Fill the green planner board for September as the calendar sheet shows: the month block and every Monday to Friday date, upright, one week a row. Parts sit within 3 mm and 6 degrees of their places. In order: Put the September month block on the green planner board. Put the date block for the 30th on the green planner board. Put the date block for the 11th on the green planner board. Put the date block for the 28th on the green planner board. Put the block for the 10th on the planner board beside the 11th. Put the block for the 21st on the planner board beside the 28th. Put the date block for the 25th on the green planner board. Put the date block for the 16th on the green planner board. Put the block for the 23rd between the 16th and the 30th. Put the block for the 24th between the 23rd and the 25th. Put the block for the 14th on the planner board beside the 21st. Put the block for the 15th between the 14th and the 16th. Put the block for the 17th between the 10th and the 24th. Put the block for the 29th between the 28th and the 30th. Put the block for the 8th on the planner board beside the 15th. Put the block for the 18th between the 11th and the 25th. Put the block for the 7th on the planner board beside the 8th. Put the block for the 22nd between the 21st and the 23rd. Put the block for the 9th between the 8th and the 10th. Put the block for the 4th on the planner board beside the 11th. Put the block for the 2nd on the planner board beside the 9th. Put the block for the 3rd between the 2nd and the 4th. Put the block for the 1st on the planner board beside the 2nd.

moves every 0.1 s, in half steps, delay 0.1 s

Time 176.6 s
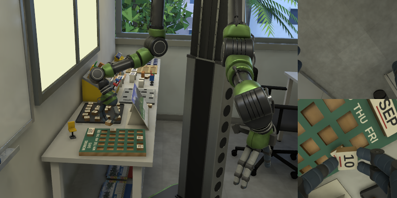C519 R454659613499600500406499535025t500479645i512521646m488521647e510569655 L578622443500600500574500567126t500575645i512426647m488426647e576549515

R524518455499434498500
R515530474499460498500
R508534488
R503526497
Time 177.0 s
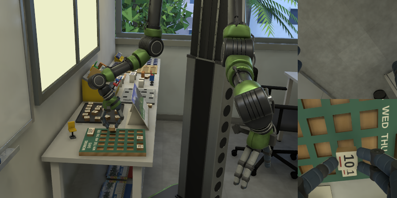C519 R457661606500600500400500500025t500479645i512521646m488521647e504569651 L578622443500600500574500567126t500575645i512426647m488426647e576549515

hold
R499504503
R499500503500500500500
hold
hold
